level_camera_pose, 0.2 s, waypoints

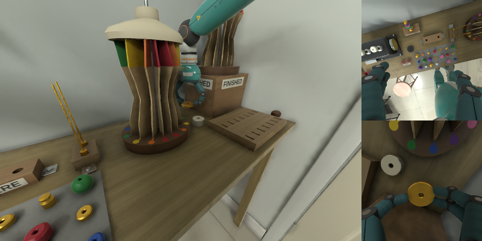R 28 162 466, 0 100 0, -92 0 39, 44, tips 0 -33 130, 12 28 131, -12 28 131. L -382 -154 31, 0 100 1, 95 0 33, 126, tips 0 75 145, 12 -74 147, -12 -74 147. Base. Head -19 27. Camera 973, 0 45 89, 100 0 0
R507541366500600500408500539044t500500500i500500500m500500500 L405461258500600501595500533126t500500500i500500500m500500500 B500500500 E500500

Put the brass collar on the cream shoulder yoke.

R506534367500600500414500550029t500509496i500492497m500493497 L405461258500600500595500532126 B500501500 E500499
